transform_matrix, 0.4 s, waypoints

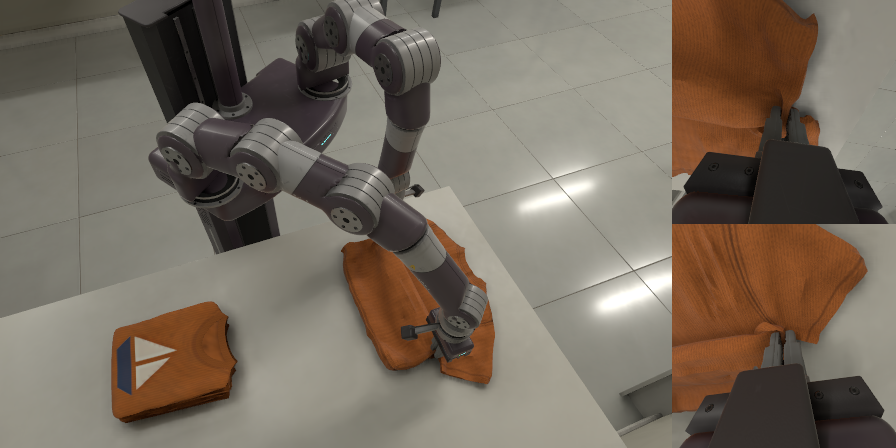R 585 -112 828, 0 1 -100, 82 -57 0, 7. L 329 63 827, 0 0 -100, -83 56 0, 11. Base. Camera 583 -497 1732, -34 47 -82, 81 58 0
right matrix: 0.574 0.819 0.002 0.585 0.819 -0.574 0.007 -0.112 0.007 -0.003 -1.000 0.828; gripper: 0.007
left matrix: -0.563 -0.826 0.000 0.329 -0.826 0.563 -0.003 0.063 0.002 -0.002 -1.000 0.827; gripper: 0.011
base: 0.000 0.000 0.000

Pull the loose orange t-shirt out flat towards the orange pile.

right matrix: 0.574 0.819 0.000 0.585 0.819 -0.574 0.005 -0.112 0.005 -0.003 -1.000 0.828; gripper: 0.011
left matrix: -0.564 -0.826 0.000 0.329 -0.826 0.564 -0.002 0.063 0.002 -0.001 -1.000 0.827
